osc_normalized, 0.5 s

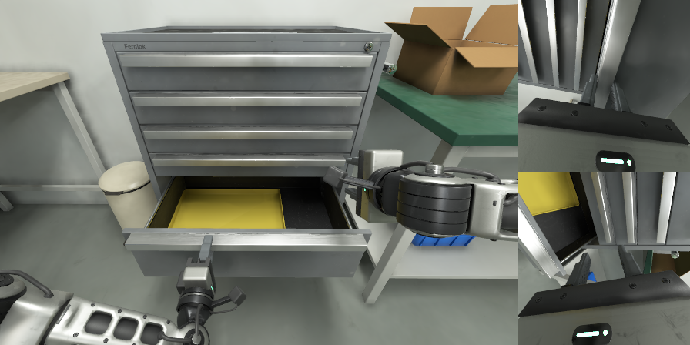R 497 -191 370, 89 0 -46, 46 0 89, 51. L 478 122 176, 100 0 0, 0 0 -100, 24. Base. Head 0 35. Camera 128 0 637, 82 0 -57, 0 -100 0

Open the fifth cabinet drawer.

[0.000, 0.000, 0.000, 0.000, 0.000, 0.000, 0.08, -0.125, 0.001, 0.000, 0.000, 0.000, 0.000, 0.75, 0.000, 0.000, 0.000, 0.000, 0.000]
